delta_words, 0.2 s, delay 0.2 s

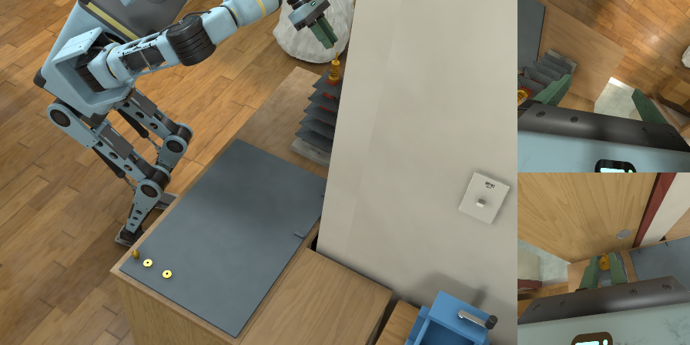R 210 1001 1340, 60 68 -41, -56 0 -83, 19. L 172 1013 1579, 0 100 0, 29 0 96, 110. Base. Camera 2143, 2 75 66, 100 -2 0

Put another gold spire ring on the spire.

R right 10 down 1 near 6 tipaway 0 close 10 L right 0
